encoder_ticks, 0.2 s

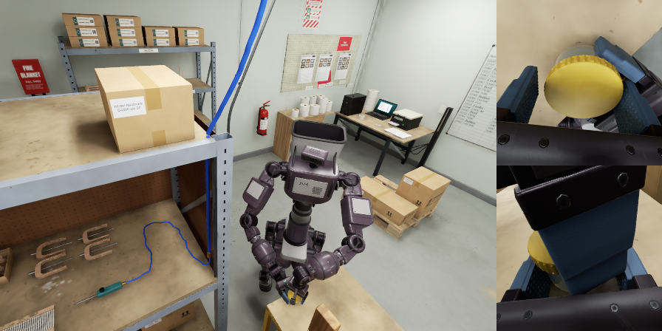R joints 36 23 -55 71 -121 -17 -19, 656 -1 796, 75 66 -2, 66 -75 -1, 66. L joints 66 19 -62 63 -119 83 30, 658 6 827, 0 -1 -100, -39 -92 1, 85. Torso joints 242. Camera 1471 -147 2113, -83 -16 -54, -23 97 6
2459,2309,1427,2859,666,1850,1836,66,2801,2263,1344,2770,694,2990,2392,85,242

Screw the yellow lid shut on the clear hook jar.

2456,2303,1433,2858,666,1855,1829,50,2783,2252,1380,2769,663,3008,2693,86,243
